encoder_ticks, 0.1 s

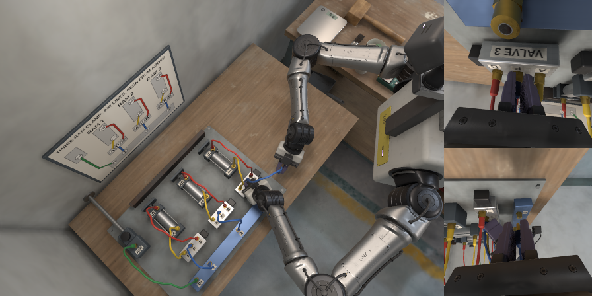R joints 78 10 -95 111 60 -56 30, 396 153 126, 13 56 -82, -97 23 0, 11. L joints 92 59 -121 117 53 -31 37, 504 235 70, 45 -39 -80, 65 76 0, 11. Torso joints 287. Base. Camera 563 454 1170, 7 -30 -95, -97 -23 0
2940,2162,967,3307,2734,1412,2390,11,3098,2716,673,3381,2657,1690,2473,11,287,0,0,2048

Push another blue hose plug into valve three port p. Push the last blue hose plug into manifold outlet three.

2941,2161,968,3309,2734,1410,2392,0,3103,2712,667,3380,2671,1676,2468,0,287,0,0,2048
